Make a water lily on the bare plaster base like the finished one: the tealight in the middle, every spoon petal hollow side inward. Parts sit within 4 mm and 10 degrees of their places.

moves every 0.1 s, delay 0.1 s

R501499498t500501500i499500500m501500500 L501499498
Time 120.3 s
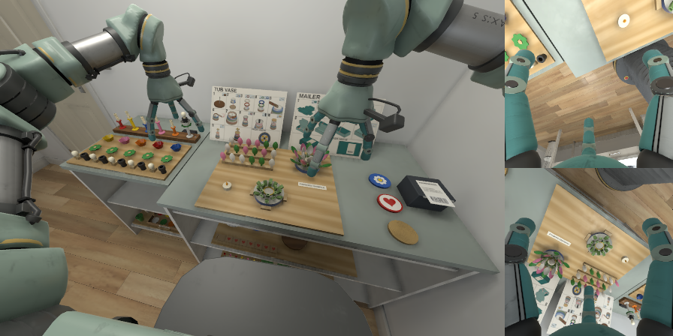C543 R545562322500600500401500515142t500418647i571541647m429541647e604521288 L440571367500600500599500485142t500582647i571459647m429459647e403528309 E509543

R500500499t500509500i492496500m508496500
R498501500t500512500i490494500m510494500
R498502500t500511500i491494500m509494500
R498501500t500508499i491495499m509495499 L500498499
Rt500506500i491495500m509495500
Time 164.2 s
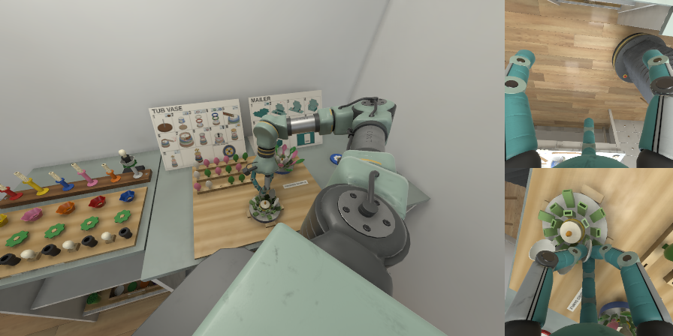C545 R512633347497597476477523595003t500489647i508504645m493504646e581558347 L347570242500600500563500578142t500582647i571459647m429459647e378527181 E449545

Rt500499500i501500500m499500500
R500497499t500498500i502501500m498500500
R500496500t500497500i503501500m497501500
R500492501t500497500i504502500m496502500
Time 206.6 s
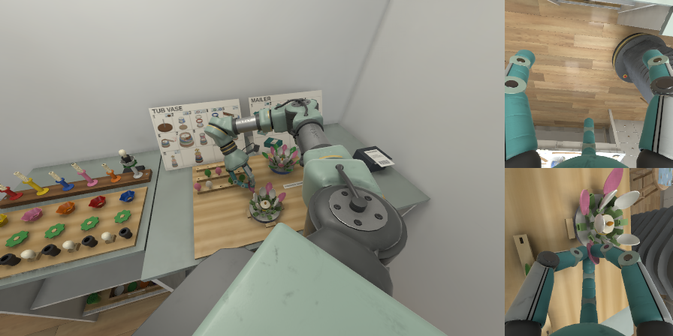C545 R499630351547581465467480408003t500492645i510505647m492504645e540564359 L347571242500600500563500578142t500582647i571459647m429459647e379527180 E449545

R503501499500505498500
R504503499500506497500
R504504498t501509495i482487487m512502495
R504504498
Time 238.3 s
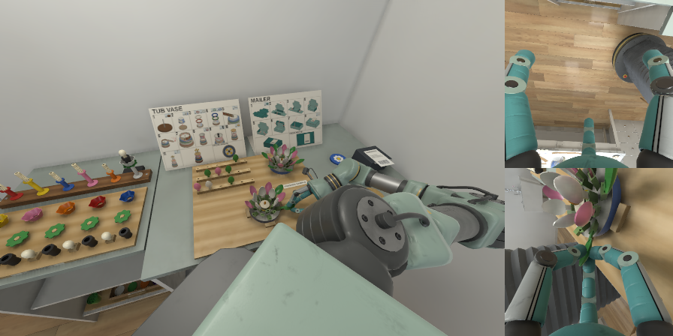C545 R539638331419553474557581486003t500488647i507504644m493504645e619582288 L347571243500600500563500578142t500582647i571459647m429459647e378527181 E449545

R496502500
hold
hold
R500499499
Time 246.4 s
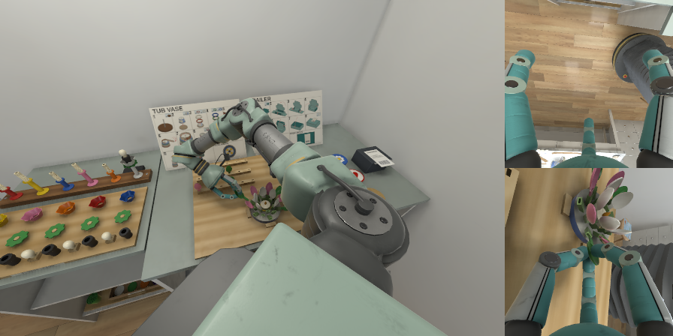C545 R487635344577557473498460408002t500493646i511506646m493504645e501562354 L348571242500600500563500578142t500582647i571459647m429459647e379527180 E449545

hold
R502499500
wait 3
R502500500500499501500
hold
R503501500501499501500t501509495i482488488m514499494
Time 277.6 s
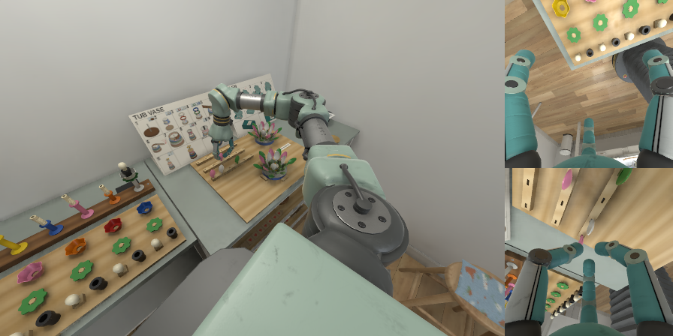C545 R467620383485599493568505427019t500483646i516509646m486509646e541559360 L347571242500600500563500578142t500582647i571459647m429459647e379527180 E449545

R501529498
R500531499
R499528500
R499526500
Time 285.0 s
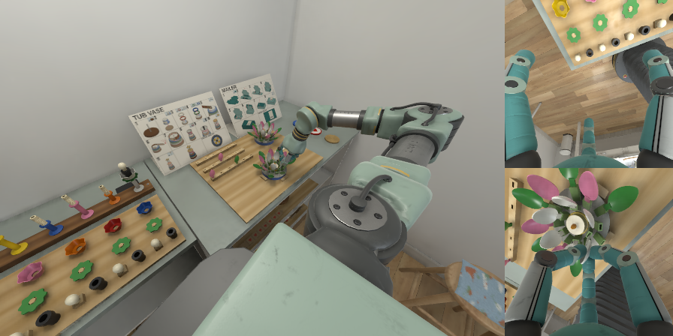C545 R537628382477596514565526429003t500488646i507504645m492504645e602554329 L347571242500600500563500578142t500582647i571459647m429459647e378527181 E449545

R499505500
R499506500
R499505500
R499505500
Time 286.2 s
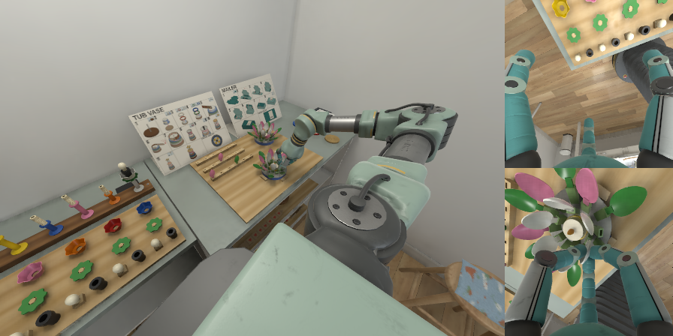C545 R536633383477596515565527429003t500488646i507504645m492504645e601555330 L347571242500600500563500578142t500582647i571459647m429459647e378527181 E449545

R500498499t499511495i498495498m505494497
Rt500503499i500499500m501498500
R500497499t500499500i501500500m499500500
R500496499t500498500i502501500m498501500
R501492498t500497499i504501500m497501499
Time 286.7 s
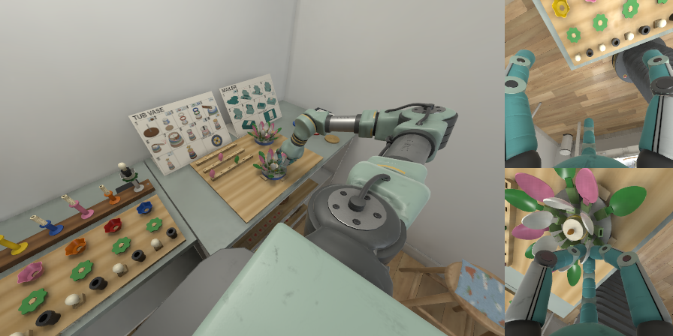C545 R536633383477596515565527429005t500487647i507505645m492505646e601555330 L347571242500600500563500578142t500582647i571459647m429459647e378527181 E449545

R502487497t500497499i504502500m496502499
R503479495
R501475495i503502500m497501500
R493475498499500499500i503502501m497501501
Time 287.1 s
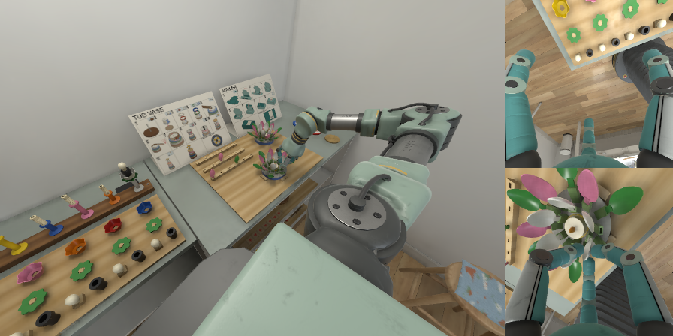C545 R536630382477596515565527429012t500483646i511506645m488507645e602554329 L347571242500600500563500578142t500582647i571459647m429459647e378527181 E449545

R481478503498500497500i503502501m498501501
R465483509498500496500m498502501
R450486514497500495500i502501501m499501501
R437489519497500495500m499501501
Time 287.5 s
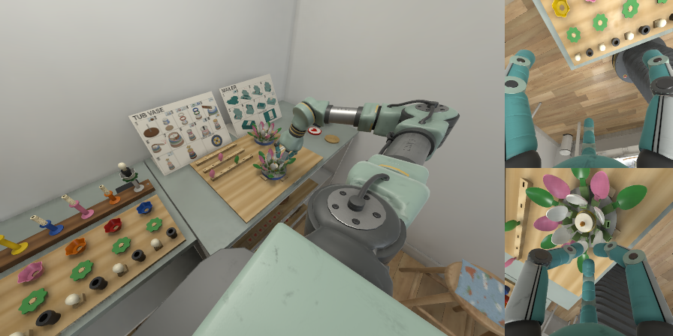C545 R532623383479597514565525429017t500483646i514508646m486508645e599554332 L347571242500600500563500578142t500582647i571459647m429459647e378527181 E449545

R427492522497500494500
R421495523497500494500
R418498523497501494500e415509546
R418501523497501495500e410507539
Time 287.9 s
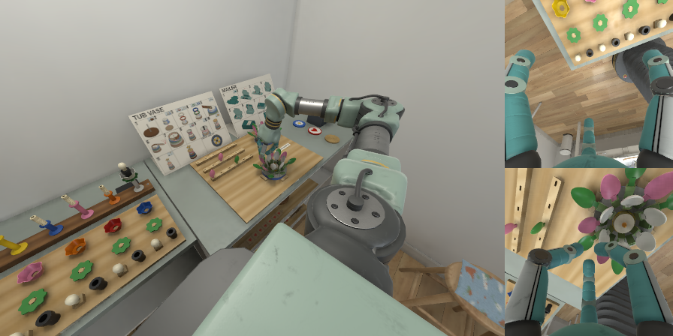C545 R511621390485598510567518428018t500483646i515508647m485509646e580557347 L347571242500600500563500578142t500582647i571459647m429459647e378527181 E449545

R419505524498500495500e406502532
R421508523498500495500e404505523
R425512522498500495500e403506515
R435513518498500495500
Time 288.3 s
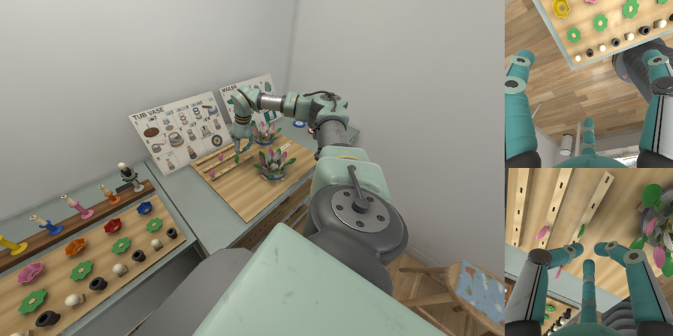C545 R485623397491599506567511427018t500483646i515508647m485509646e552559358 L347571242500600500563500578142t500582647i571459647m429459647e379527180 E449545

R447516514498500495500
R464515510
R478514506
R491510503
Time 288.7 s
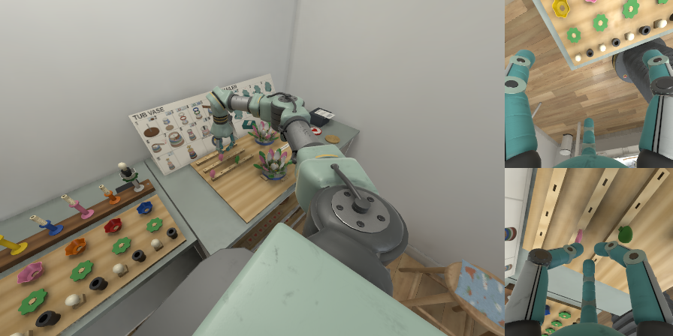C545 R466628403496600503568505427018t500483646i515508647m485509646e526561359 L348571242500600500563500578142t500582647i571459647m429459647e379527180 E449545

R497505500
hold
hold
hold
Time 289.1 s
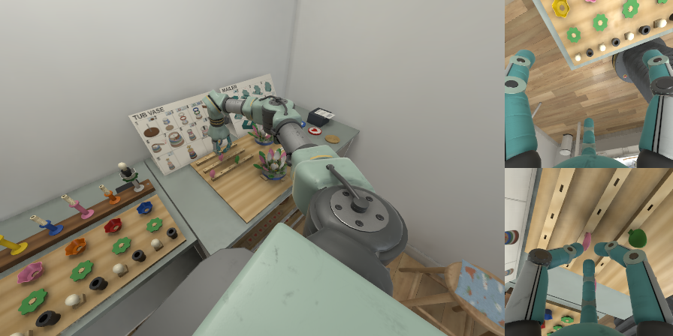C545 R463631404497600504568505427018t500483646i515508647m485509646e522563359 L348571242500600500563500578142t500582647i571459647m429459647e379527180 E449545

R500505499501499502500
R500513498502499503500
R500519499
R500520499t500503500i496498500m503498500
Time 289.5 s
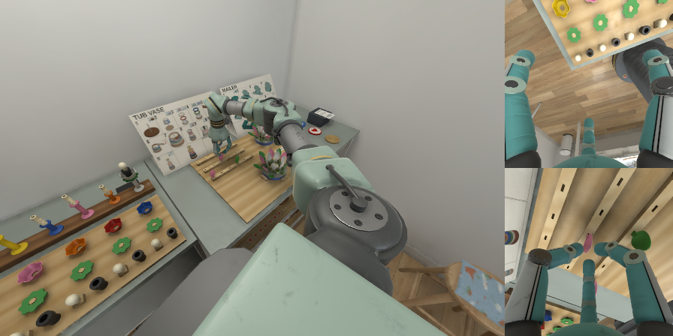C545 R463633404495600505568507427018t500483646i515508647m485509646e523564359 L348571242500600500563500578142t500582647i571459647m429459647e379527180 E449545

R500516500t500504500m504498500
R500511499501500500500i496498500m504498500
R500505499t500504500i495497500m504498500
Rt500504500m504498500
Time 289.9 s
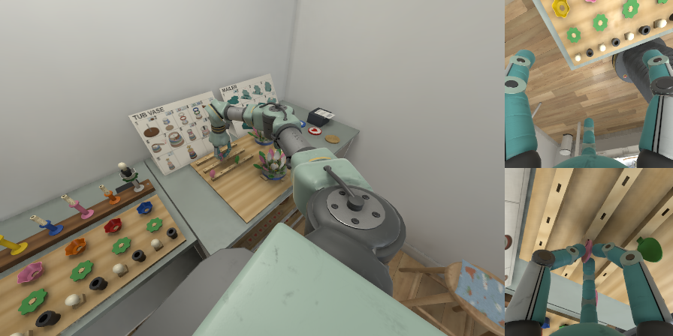C545 R463639404494600506568508427011t500487646i511507647m488507647e523567358 L348571242500600500563500578142t500582647i571459647m429459647e379527180 E449545

Rt500504500i495497500m504497500
Rt500501500i498499499m501499499
Rt500505497i492495495m507496496
R501498498t500510494i487492490m513492491
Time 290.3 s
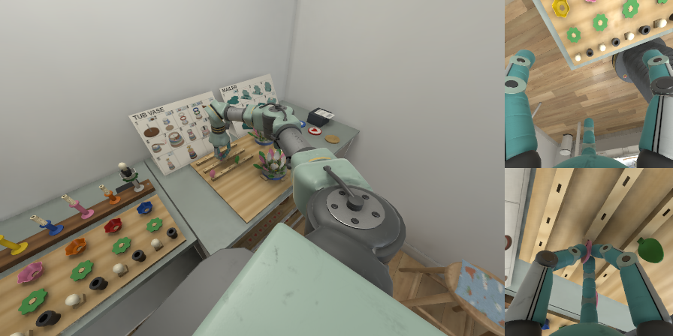C545 R463639404494600506568508427007t500488647i509506648m490506647e522568359 L348571242500600500563500578142t500582647i571459647m429459647e379527180 E449545

R501492498t500513493i484490489m515490490
R503483497i487490491
R508473496500499501500t500512493i489490492
R515467494501498502500
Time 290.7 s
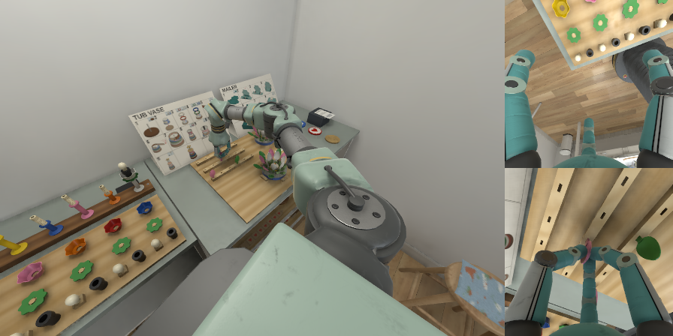C545 R463637404494600506568508427002t500489646i506505645m493505645e523567358 L348571242500600500563500578142t500582647i571459647m429459647e379527180 E449545

R528463491502495505500m512491491
R542461489504492508500
R558460485505490510500
R570461483506489511500i490490492m511491492
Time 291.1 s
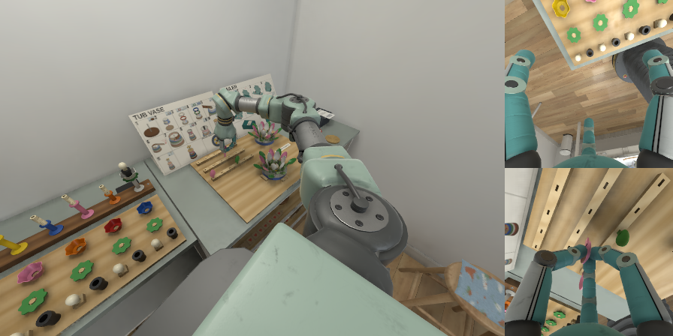C545 R472625402488599508572514432002t500489646i506505645m493505645e536562360 L348571242500600500563500578142t500582647i571459647m429459647e379527180 E449545

R578464480506489511500
R582469479506489511500
R583475478506489510500
R585481478506489509500i491490493m511490492
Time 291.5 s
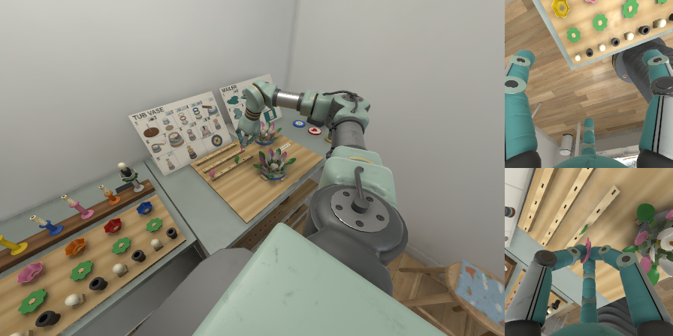C545 R496614396475596513577528442002t500488646i506504645m493505645e567558353 L347571242500600500563500578142t500582647i571459647m429459647e378527180 E449545

R585487478507490509500
R587494478507490509500e574492439
R586503478508490510500e567496434
R584511478509489511500t500513493i492489493m510490492e558501432
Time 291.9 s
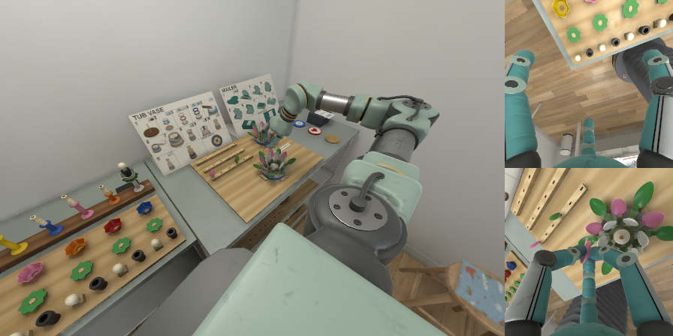C545 R523611390464592517579540454002t500488646i506504645m493504645e595554336 L347571242500600500563500578142t500582647i571459647m429459647e378527180 E449545

R574522480509489511500e546507440
R562531484509490510500e533513450 Le500500503
R542537490507493507500
R524540494505495505500
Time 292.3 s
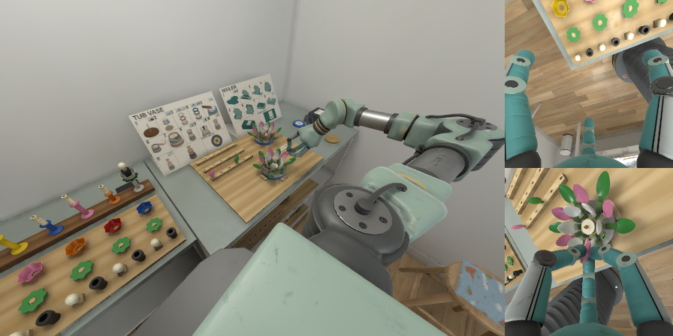C545 R545618385451585521578553468002t500488646i506504645m493504645e611556316 L347571242500600500563500578142t500582647i571459647m429459647e378527181 E449545

R508535498
R499527500
R496515500
Rt500514493i493489494m510490493
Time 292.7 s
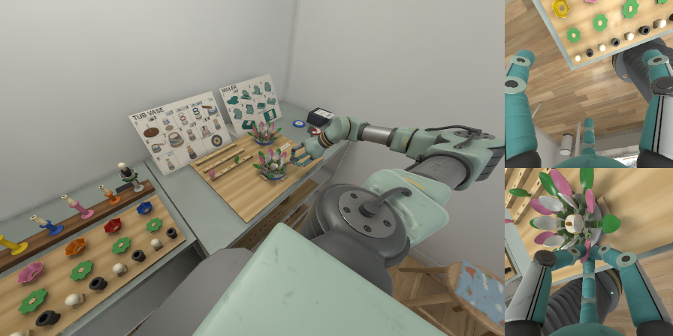C545 R549629385447582521577557472002t500488646i506504645m493504645e613560312 L347571242500600500563500578142t500582647i571459647m429459647e378527181 E449545

hold
hold
hold
hold
R500499500
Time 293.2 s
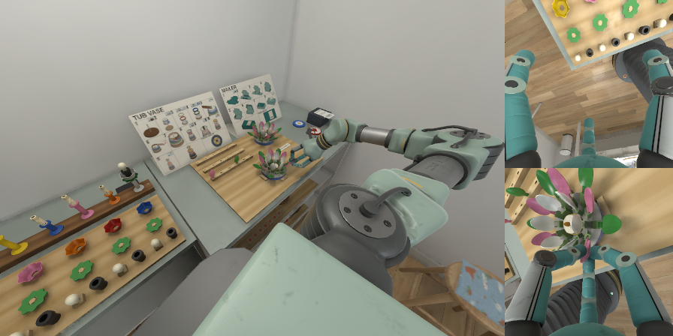C545 R548630385447582521578557472003t500488646i506504645m493504645e613560313 L347571242500600500563500578142t500582647i571459647m429459647e378527181 E449545

R500501500500499501500
R499502500500498501500t500515492i494489494m509490493
R498503500
R497504500
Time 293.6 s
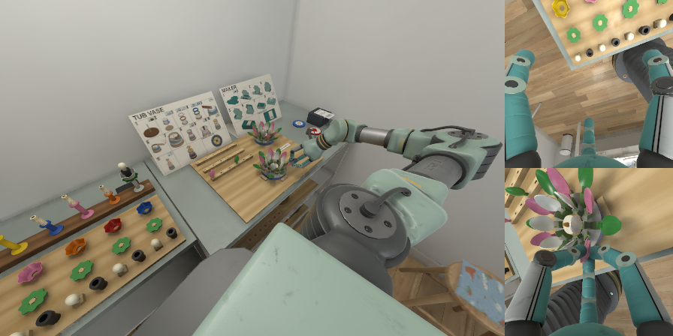C545 R548631385447582521577557473003t500488646i506504645m493504645e613561314 L347571242500600500563500578142t500582647i571459647m429459647e378527181 E449545

R497504500
R497504500
R497504500
R497504500
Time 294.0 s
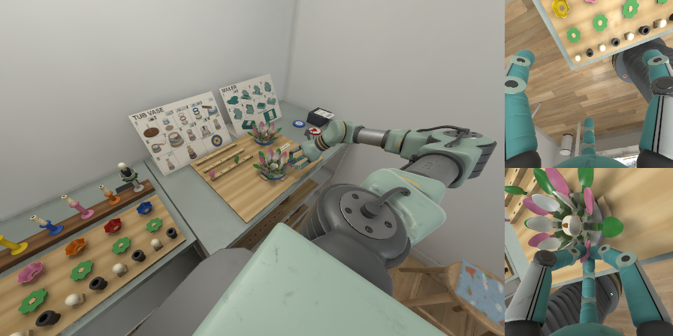C545 R547633385446582520578557473003t500488646i506504645m493504645e612561315 L347571242500600500563500578142t500582647i571459647m429459647e378527181 E449545

R497504500
R497504500t500515491i495489495m508490493
R497504499
R497503499
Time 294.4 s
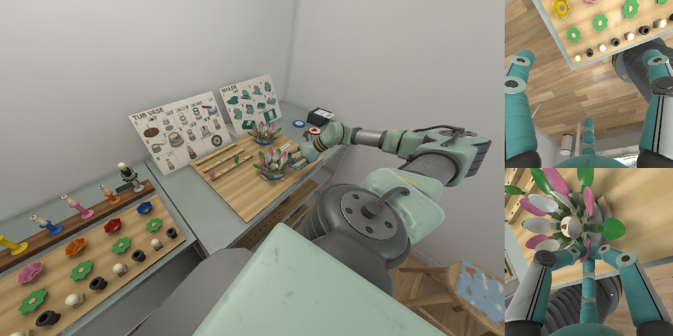C545 R546635386446582520578557473003t500488646i507504645m493504645e611562316 L347571242500600500563500578142t500582647i571459647m429459647e378527181 E449545

hold
hold
hold
R500499499t500508496i497495498m504494497
R500498499t500501500i499500500m501500500
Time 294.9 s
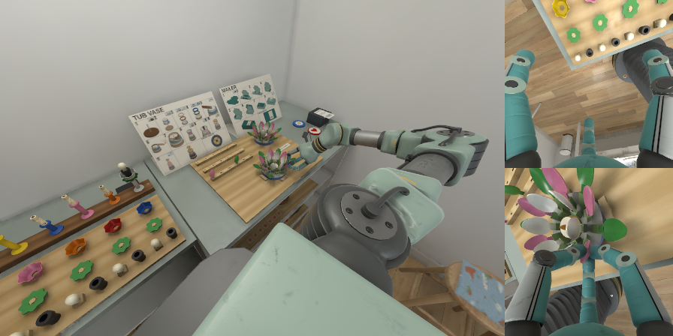C545 R545636386446582520578557473003t500487646i507504645m492504645e611562317 L347571242500600500563500578142t500582647i571459647m429459647e378527181 E449545

Rt500499500i501501500m499501500
R501497499t500497500i503501500m498501500
R504493498t500496499i504501499m496501499
R507487497i504501500e504501493
R510479495i504502500m497502500
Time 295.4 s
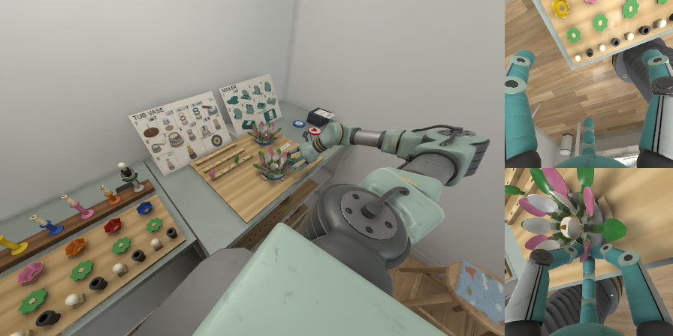C545 R546635386447582520578557473009t500484646i509505645m490505645e611562316 L347571242500600500563500578142t500582647i571459647m429459647e378527181 E449545

R510473493t500500501i504503501m497502501
R501471493497502499500i504503501m497502501
R487473493493503498500t500500501i503502501m497502501
R466476494489505496500
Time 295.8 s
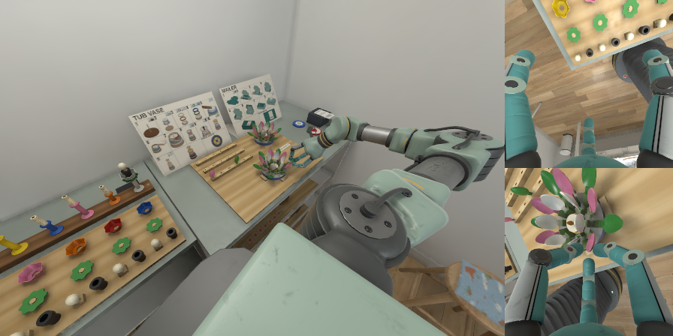C545 R548627384447582520577557472016t500483647i513508646m487508646e613561313 L347571242500600500563500578142t500582647i571459647m429459647e378527181 E449545

R448480494486507495500
R432484493485508494500e468492546
R422488492484509494500e459498553
R416492491485509494500
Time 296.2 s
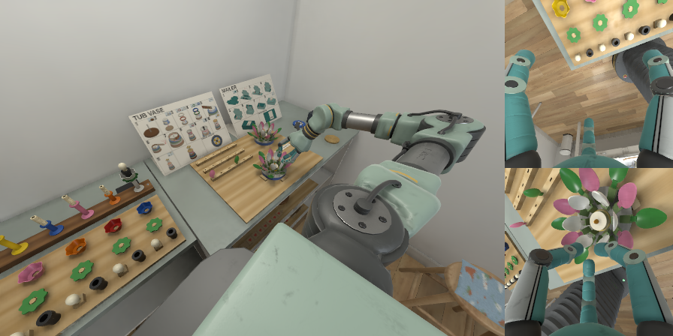C545 R532622382453588511578547458018t500483647i514508646m485509646e608556322 L347571242500600500563500578142t500582647i571459647m429459647e378527181 E449545

R413495491486509494500
R412499491487508494500
R411502492488508493500
R412504492488508493500
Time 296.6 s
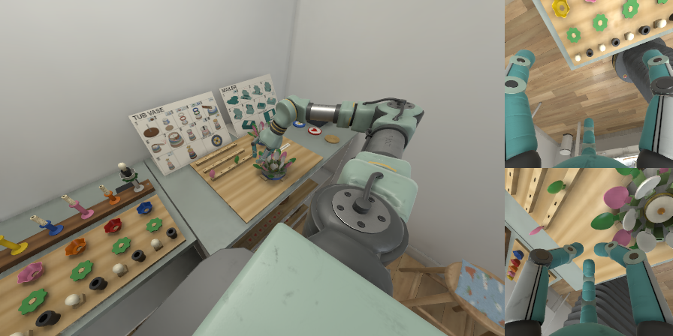C545 R505621379460592501576534445018t500483647i514508646m485509646e591556340 L347571242500600500563500578142t500582647i571459647m429459647e378527181 E449545

R412507492488509493500
R416509492487509492500
R421512493487510491500e410506529
R432513493488509492500e416505521
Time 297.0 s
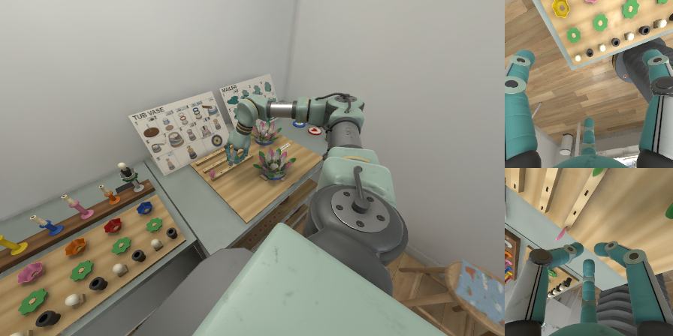C545 R477624377467594491573519434018t500483647i514508646m485509646e565559354 L347571242500600500563500578142t500582647i571459647m429459647e379527180 E449545

R444514494491507493500
R461514496494505496500
R476513497
R489510498
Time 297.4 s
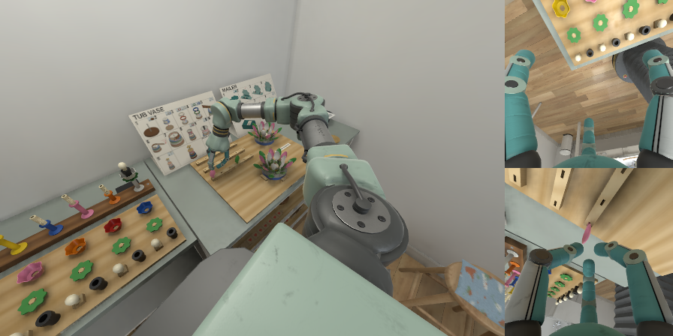C545 R460628375474595483568506427018t500483647i514508646m485509646e542560359 L348571242500600500563500578142t500582647i571459647m429459647e379527180 E449545

hold
R499501499
hold
hold
hold
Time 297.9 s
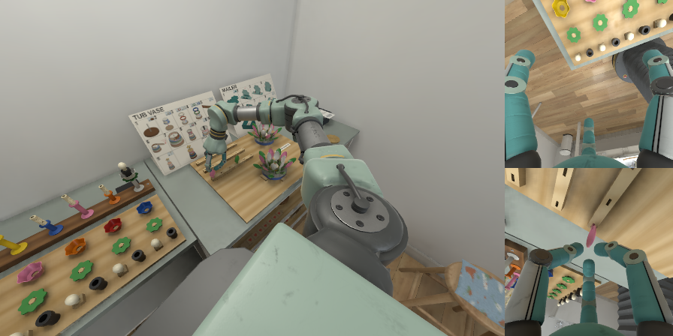C545 R458631375474595483568505427018t500483647i514508646m485509646e539561360 L347571242500600500563500578142t500582647i571459647m429459647e379527180 E449545

hold
hold
R502498499
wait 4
R501506499501499501500
